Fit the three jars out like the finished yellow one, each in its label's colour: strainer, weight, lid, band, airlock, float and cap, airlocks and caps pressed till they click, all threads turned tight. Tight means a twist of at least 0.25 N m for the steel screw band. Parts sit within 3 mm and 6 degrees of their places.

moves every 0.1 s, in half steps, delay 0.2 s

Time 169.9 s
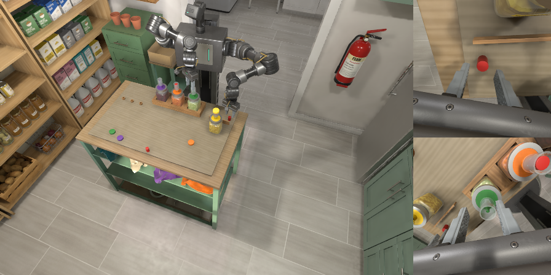C553 R471769553495600496440500580046e425688595 L538816535500600500420500560042e591725554

R427552410486474512500
R425550411486474512500
R426552408486474512500
R426552408485474510500
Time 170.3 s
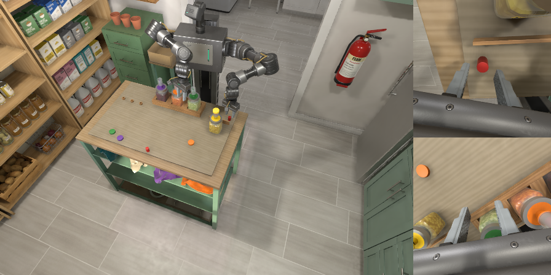C553 R456779535488599488426500568042e424693591 L538816534500600500420500560042e591725554

R427552407484474509500e470550465
R426550405482474510500e457564463
R426550408484476509500e453572461
R427550410484476509500e451576465
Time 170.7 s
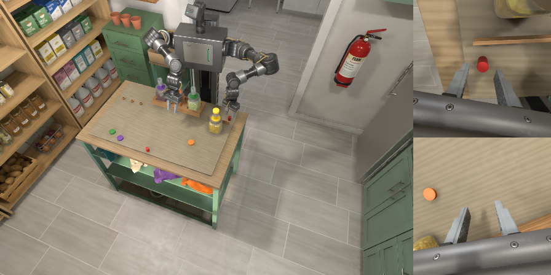C553 R441789517485596476415500553042e420701585 L538816534500600500420500560042e591725554

R427550407482474507500e453576470
R431550409481474506500e454578474
R428550408481474506500
R428550408481474506500
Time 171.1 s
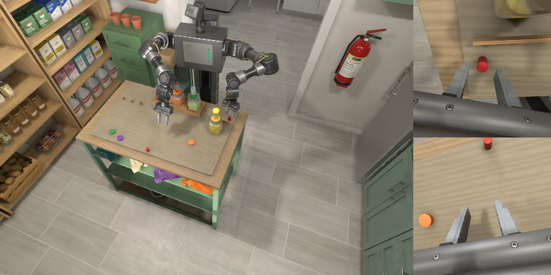C553 R427799499485592464407499538042e412716578 L538816534500600500420500560042e591725554

R430550407483474504500e476582484
R434546412481476503500e481592482
R439544421483478502500e494594484 Le498494501
R452534438486484502500e506578489
